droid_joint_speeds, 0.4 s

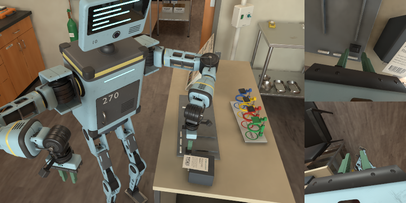R joints 111 84 -92 125 94 -96 -85, 334 -403 205, 0 -2 -100, -80 -59 1, 29. L joints 102 38 -108 105 85 -73 -69, 434 172 61, -1 1 -100, 67 -74 -1, 38. Torso joints 500. Base. Camera 968 -537 992, -60 52 -60, 66 75 -1

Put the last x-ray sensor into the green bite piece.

[0.00, 0.00, 0.00, 0.00, 0.00, 0.00, 0.00, 0.74, -0.04, 0.00, 0.00, -0.02, 0.00, 0.03, -0.02, 0.68, 0.000, 0.000, 0.000, 0.000]
